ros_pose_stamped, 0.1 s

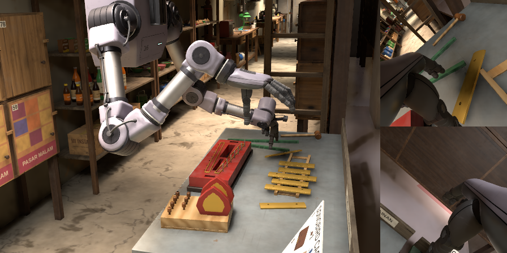R 522 -326 439, 36 1 -93, 92 14 36, 96, tips 15 -12 123, 26 105 124, 5 106 125, -16 106 122, -40 102 103. L 432 523 72, -1 2 -100, -3 -100 -2, 96, tips 15 12 123, 26 -106 124, 5 -106 125, -11 -40 66, -27 -38 59. Base. Camera 662 -1404 728, -30 91 -29, 95 30 -3
right_pose: {position: {x: 0.5215, y: -0.3257, z: 0.4389}, orientation: {x: 0.645, y: 0.742, z: 0.122, w: 0.134}}
right_gripper: {position: 0.0960}
right_thumb: {thumb_x: 0.0150, thumb_y: -0.0121, thumb_z: 0.1231}
right_index: {index_x: 0.0259, index_y: 0.1054, index_z: 0.1244}
right_middle: {middle_x: 0.0050, middle_y: 0.1063, middle_z: 0.1253}
right_ring: {ring_x: -0.0161, ring_y: 0.1062, ring_z: 0.1217}
right_little: {little_x: -0.0397, little_y: 0.1020, little_z: 0.1032}
left_pose: {position: {x: 0.4322, y: 0.5228, z: 0.0715}, orientation: {x: -1.000, y: 0.016, z: 0.006, w: 0.008}}
left_gripper: {position: 0.0960}
left_thumb: {thumb_x: 0.0150, thumb_y: 0.0120, thumb_z: 0.1231}
left_index: {index_x: 0.0260, index_y: -0.1057, index_z: 0.1243}
left_middle: {middle_x: 0.0050, middle_y: -0.1060, middle_z: 0.1253}
left_ring: {ring_x: -0.0113, ring_y: -0.0401, ring_z: 0.0661}
left_little: {little_x: -0.0271, little_y: -0.0379, little_z: 0.0593}
base: {forward: 0.0000, left: 0.0000, turn_left: 0.000}

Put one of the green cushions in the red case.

right_pose: {position: {x: 0.5217, y: -0.3258, z: 0.4386}, orientation: {x: 0.645, y: 0.742, z: 0.122, w: 0.135}}
left_pose: {position: {x: 0.4268, y: 0.5342, z: 0.0715}, orientation: {x: -1.000, y: 0.025, z: 0.006, w: 0.008}}
left_thumb: {thumb_x: 0.0150, thumb_y: 0.0060, thumb_z: 0.1241}
left_index: {index_x: 0.0249, index_y: -0.0997, index_z: 0.1253}
left_middle: {middle_x: 0.0050, middle_y: -0.1040, middle_z: 0.1253}
left_ring: {ring_x: -0.0116, ring_y: -0.0407, ring_z: 0.0654}
left_little: {little_x: -0.0274, little_y: -0.0379, little_z: 0.0594}
base: {forward: -0.0001, left: 0.0000, turn_left: 0.000}
